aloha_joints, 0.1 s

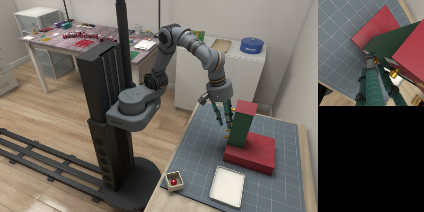R joints -61 87 14 92 -7 66 -139, 542 -7 157, 35 1 -94, 94 1 35, 36. Torso joints 666. Base. Camera 561 -795 804, -32 73 -61, 92 40 0
[-1.067, 1.514, 0.244, 1.601, -0.130, 1.158, -2.419, 0.28, 0.666, 0.000, 0.000, 0.000]

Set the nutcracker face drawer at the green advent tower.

[-1.073, 1.528, 0.231, 1.617, -0.125, 1.153, -2.428, 0.28, 0.666, 0.000, 0.000, 0.000]
